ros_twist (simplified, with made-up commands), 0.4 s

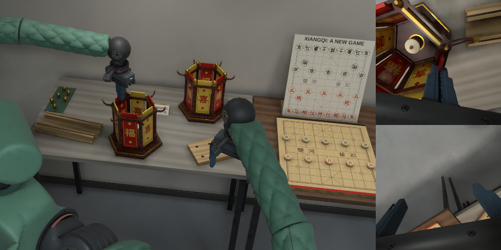R 499 -434 299, 0 0 -100, 0 100 0, 110. L 731 145 196, 0 0 -100, 13 99 0, 3. Base. Camera -432 -790 1256, 68 37 -63, 51 -86 4

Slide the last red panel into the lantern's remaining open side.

right_twist: {linear: {x: 0.000, y: 0.000, z: 0.000}, angular: {x: 0.00, y: 0.00, z: 0.00}}
right_gripper: {position: 0.110}
left_twist: {linear: {x: 0.000, y: 0.001, z: 0.000}, angular: {x: 0.00, y: 0.00, z: 0.01}}
left_gripper: {position: 0.022}
cmd_vel: {linear: {x: 0.000, y: 0.000}, angular: {z: 0.000}}
